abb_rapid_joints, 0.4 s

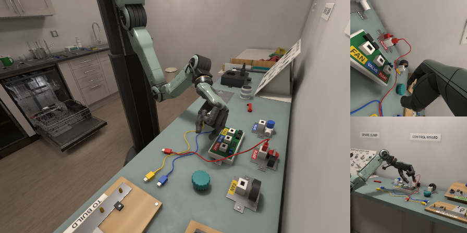R joints -9 21 111 -31 -82 -20, 699 -36 107, 19 -60 -77, 98 13 14, 21, tips 19 28 149, 20 85 150, 8 52 89, -14 48 80. Torso joints 612. Base. Camera 1008 -336 459, -72 42 -56, 54 84 -6
MoveAbsJ [-8.9,20.8,111.2,-31.3,-81.6,-19.8], vmax, fine, tool0;
g_MoveTo 20.9;
Set_thumb [19.0,28.5,148.5];
Set_index [19.7,84.8,149.8];
Set_middle [8.3,52.1,88.8];
Set_ring [-13.5,48.3,79.7];
Set_torso [611.5];
Set_base [0.0,0.0,0.0];

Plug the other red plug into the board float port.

MoveAbsJ [-10.2,25.1,105.8,-43.8,-91.5,-9.1], vmax, fine, tool0;
g_MoveTo 20.8;
Set_thumb [18.9,28.5,148.5];
Set_index [19.7,85.2,149.7];
Set_middle [8.2,52.3,88.8];
Set_ring [-13.5,48.3,79.9];
